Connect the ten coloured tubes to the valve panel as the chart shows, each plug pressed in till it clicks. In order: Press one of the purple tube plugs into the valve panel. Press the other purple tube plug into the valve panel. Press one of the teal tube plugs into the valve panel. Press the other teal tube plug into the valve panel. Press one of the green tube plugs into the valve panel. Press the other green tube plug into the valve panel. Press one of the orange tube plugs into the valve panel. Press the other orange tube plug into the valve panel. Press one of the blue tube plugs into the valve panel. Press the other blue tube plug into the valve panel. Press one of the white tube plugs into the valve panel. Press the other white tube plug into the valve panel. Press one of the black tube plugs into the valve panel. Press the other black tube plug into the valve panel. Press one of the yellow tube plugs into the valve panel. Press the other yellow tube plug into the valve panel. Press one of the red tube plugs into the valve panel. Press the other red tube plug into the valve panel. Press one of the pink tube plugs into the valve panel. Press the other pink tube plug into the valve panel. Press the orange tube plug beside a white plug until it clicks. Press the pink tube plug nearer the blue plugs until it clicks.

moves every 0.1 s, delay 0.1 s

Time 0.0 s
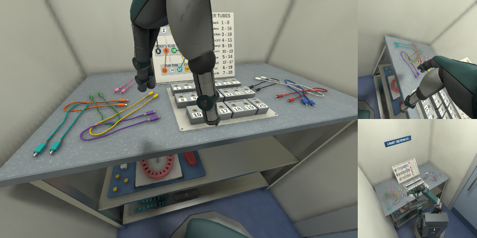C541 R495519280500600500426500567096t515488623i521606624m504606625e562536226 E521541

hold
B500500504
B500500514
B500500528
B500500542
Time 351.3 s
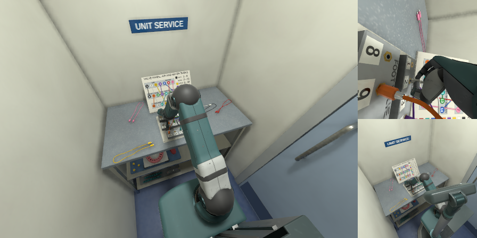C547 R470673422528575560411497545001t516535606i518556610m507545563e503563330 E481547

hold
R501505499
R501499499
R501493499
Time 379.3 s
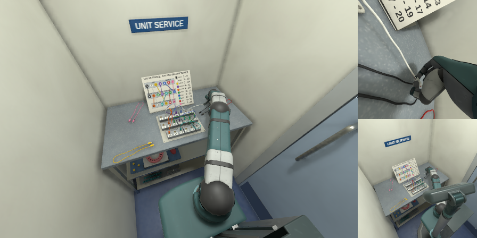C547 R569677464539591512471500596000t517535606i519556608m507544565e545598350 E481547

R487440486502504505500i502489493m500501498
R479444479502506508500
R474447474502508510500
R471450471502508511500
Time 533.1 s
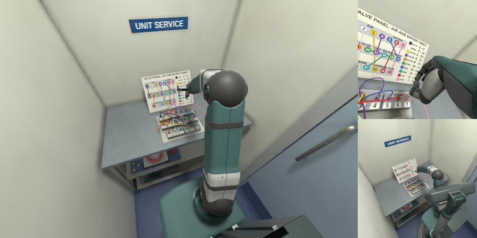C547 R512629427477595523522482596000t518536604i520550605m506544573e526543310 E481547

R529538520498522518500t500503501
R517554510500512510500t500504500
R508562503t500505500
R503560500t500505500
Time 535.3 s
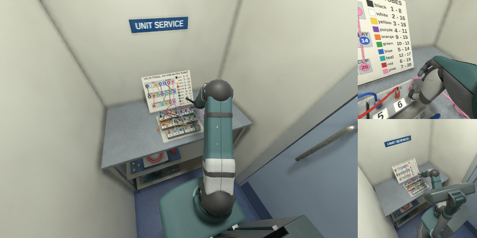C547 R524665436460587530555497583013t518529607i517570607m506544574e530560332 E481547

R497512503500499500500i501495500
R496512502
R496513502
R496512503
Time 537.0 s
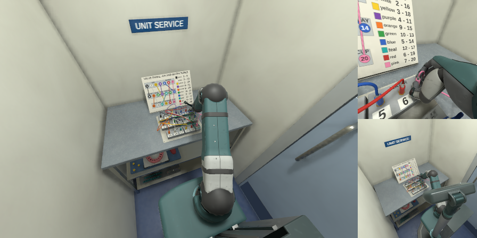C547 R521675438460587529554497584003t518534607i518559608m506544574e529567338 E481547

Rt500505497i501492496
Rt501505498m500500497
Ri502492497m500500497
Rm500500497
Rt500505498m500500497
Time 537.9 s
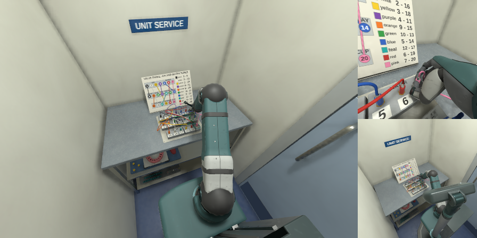C547 R521675438460587529554497584000t518534606i520556608m506544566e529567337 E481547

R500501500t501511495i501488493
R500502500t501512494i501487492m500501498
R500503500t501510495i499489493
R500505499500500500500t502512494i501488492
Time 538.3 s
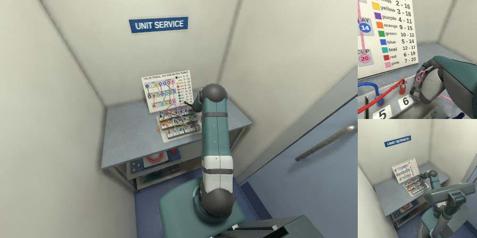C547 R521675439460587529554497584000t517535606i521555608m506545563e529567338 E481547

R500506499t502514493i501486491
R500507499t502516491i501484489
R501509498t503518490i504481488
R501510498t503520488i504480485
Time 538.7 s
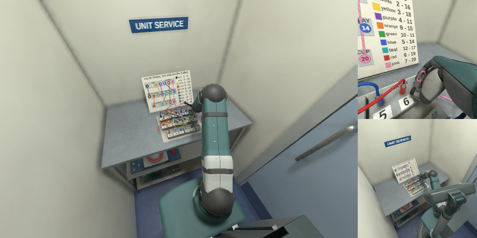C547 R521675439459586530554496584000t517535605i519556608m506545563e529568338 E481547

Rt503522487i504478484
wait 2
R500507499
R500504500
R500502500
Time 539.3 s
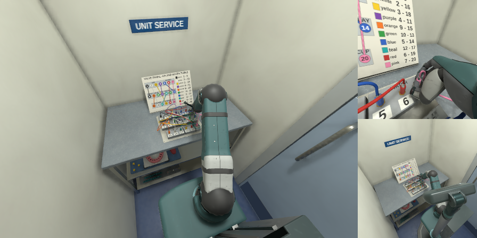C547 R521675439460586530554496584000t518535605i519556608m506545563e529568338 E481547

R499501500
R499500500
R500499500
hold
Rt503519489i504481486m500500499
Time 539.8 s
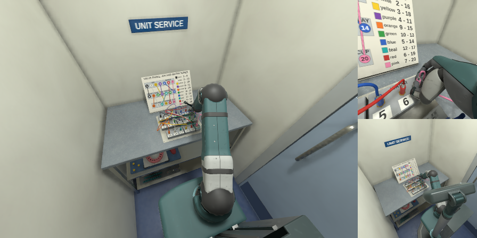C547 R521675439459587529554497584000t517535606i519555609m506545563e529567338 E481547

Rt502515492i503484490m500501498
Rt502511495i502488493
R500500500m500500499
hold
Rm500499501
R500500500t502507497i502493495m500499503
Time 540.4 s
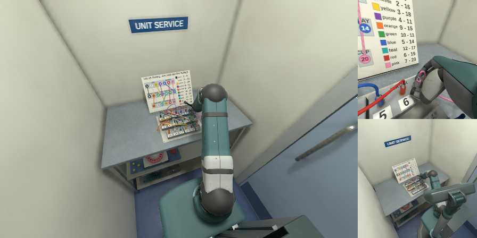C547 R521675439459587529554497584000t517535606i518555609m506545561e529567338 E481547

Rt501499500i500503497m500500507
Rt501494501i499509499m500499510
R500499500t500493501i498511499m500500508
Rt500493501i498509500m500500508
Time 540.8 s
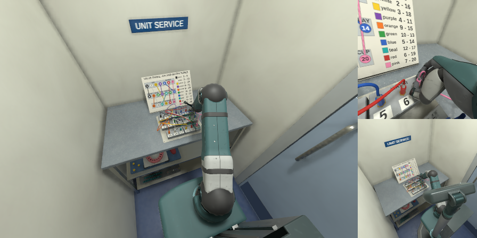C547 R520675439459587529554497584006t517532607i518561607m507544570e529567338 E481547

Rt500497500i499504500
Rt500500499i500500501m499500505
Ri500499500
Rm499499502
hold
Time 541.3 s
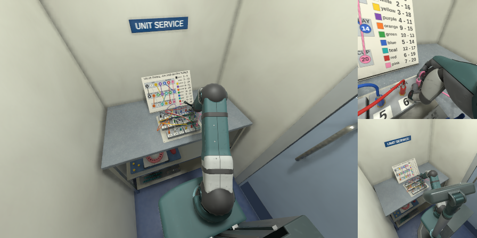C547 R521675439459587529554497584012t517528606i517566608m506543577e529567338 E481547

hold
R505488496500501500500
R511475492500502500500m501500500
R512461491500502500500
R509452493m500500498
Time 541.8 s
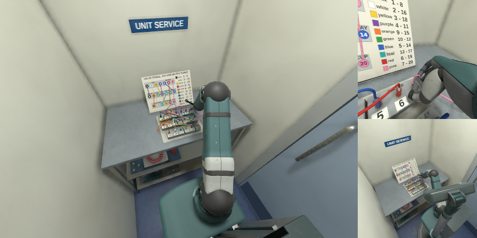C547 R524668437460587530555497583011t517528606i517566608m506543577e530563335 E481547

R505442496500501500500m500500498
R502437497500500499500
R500436494500495494500m500500499
R497441487500489488500
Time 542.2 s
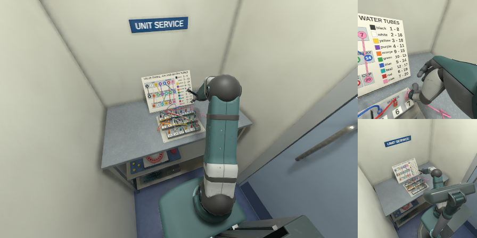C547 R525644435461587531555496583011t517528606i517566608m506543575e530551323 E481547

R495459475501480479500
R493478466502473472500
R491493462502470468500
R490498462503470467500
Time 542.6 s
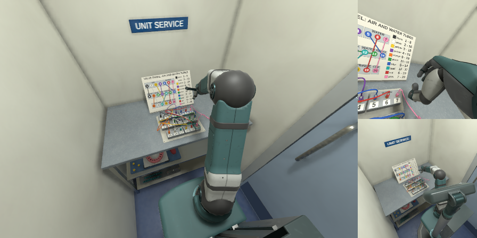C547 R525629423483595524524480595011t517528606i517566608m506543575e530541308 E481547

R491500461503470467500
R491501460503470466500
R491502460503470466500
R491503460504470466500
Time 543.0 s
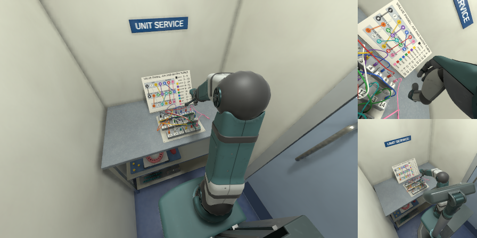C547 R523629407518594530470476592011t517528606i517566608m506543575e528536295 E481547

R492504460504471467500
R493506462504474469500
R495510471504480476500
R497513481503487484500
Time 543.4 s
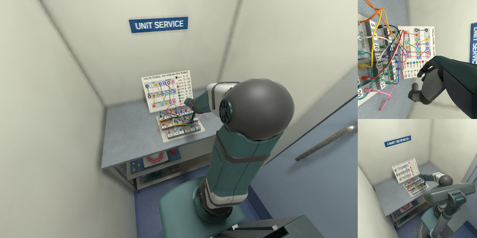C547 R521630392543576549430494571011t517528606i517566608m506543575e528533282 E481547

R498509492501494492500
hold
R500500500
hold
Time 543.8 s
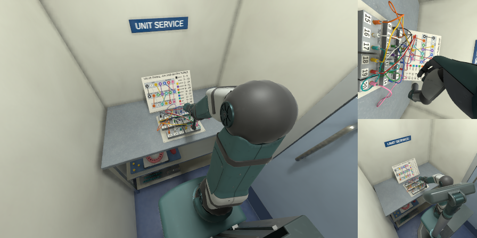C547 R521633389546571554424500565011t517528606i517566608m506543575e528532280 E481547

hold
R500500500500500500500
hold
hold
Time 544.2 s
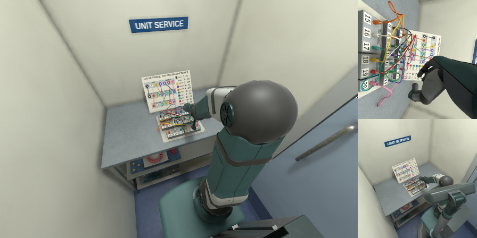C547 R521633389546571554424500565011t517528606i517566608m506543575e528532280 E481547

hold
hold
hold
hold
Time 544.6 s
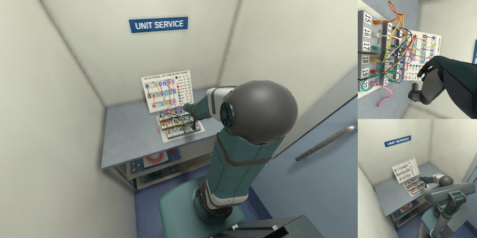C547 R521633389546571554424500565011t517528606i517566608m506543575e528532280 E481547

done
